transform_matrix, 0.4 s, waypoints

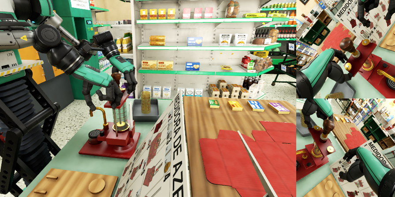R 479 -139 1030, 1 0 -100, 88 48 0, 44, tips 15 17 124, 24 76 125, 6 77 125, -10 40 66, -22 39 60. L 481 60 1007, 0 0 -100, -92 40 0, 46, tips 15 -18 124, 23 -80 125, 6 -76 125, -10 -41 63, -22 -40 58. Camera 691 -558 1255, -16 90 -41, 99 17 -1
right matrix: -0.477 0.879 0.005 0.479 0.879 0.477 0.000 -0.139 -0.002 0.005 -1.000 1.030; gripper: 0.044; thumb: 0.015 0.017 0.124; index: 0.024 0.076 0.125; middle: 0.006 0.077 0.125; ring: -0.010 0.040 0.066; little: -0.022 0.039 0.060
left matrix: -0.396 -0.918 0.003 0.481 -0.918 0.396 -0.004 0.060 0.002 -0.004 -1.000 1.007; gripper: 0.046; thumb: 0.015 -0.018 0.124; index: 0.023 -0.080 0.125; middle: 0.006 -0.076 0.125; ring: -0.010 -0.041 0.063; little: -0.022 -0.040 0.058

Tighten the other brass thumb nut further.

right matrix: -0.477 0.879 0.005 0.479 0.879 0.477 0.001 -0.139 -0.002 0.005 -1.000 1.030; index: 0.023 0.077 0.125; middle: 0.007 0.077 0.125; ring: -0.010 0.040 0.065; little: -0.021 0.039 0.060
left matrix: 0.175 -0.985 0.007 0.478 -0.985 -0.175 0.002 0.059 -0.001 -0.008 -1.000 1.007; gripper: 0.041; thumb: 0.015 -0.019 0.125; index: 0.023 -0.075 0.125; middle: 0.006 -0.074 0.125; ring: -0.010 -0.041 0.065; little: -0.021 -0.039 0.059
